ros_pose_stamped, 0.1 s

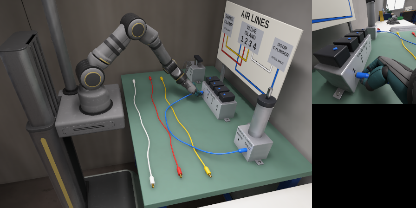R 591 53 36, 75 11 -65, -1 -98 -18, 0, tips 7 35 101, 14 45 106, 5 38 51. Base. Camera 154 -848 655, 17 80 -58, 98 -21 0
pose: {position: {x: 0.5907, y: 0.0533, z: 0.0360}, orientation: {x: -0.906, y: 0.040, z: -0.412, w: 0.081}}
gripper: {position: 0.0000}
thumb: {thumb_x: 0.0073, thumb_y: 0.0350, thumb_z: 0.1006}
index: {index_x: 0.0137, index_y: 0.0446, index_z: 0.1056}
middle: {middle_x: 0.0054, middle_y: 0.0379, middle_z: 0.0514}
base: {forward: 0.0000, left: 0.0000, turn_left: 0.000}

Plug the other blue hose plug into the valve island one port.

pose: {position: {x: 0.5914, y: 0.0536, z: 0.0358}, orientation: {x: -0.906, y: 0.040, z: -0.413, w: 0.081}}
thumb: {thumb_x: 0.0183, thumb_y: 0.0655, thumb_z: 0.0811}
index: {index_x: 0.0246, index_y: 0.0021, index_z: 0.0718}
middle: {middle_x: 0.0053, middle_y: 0.0376, middle_z: 0.0524}
base: {forward: 0.0000, left: -0.0001, turn_left: 0.000}
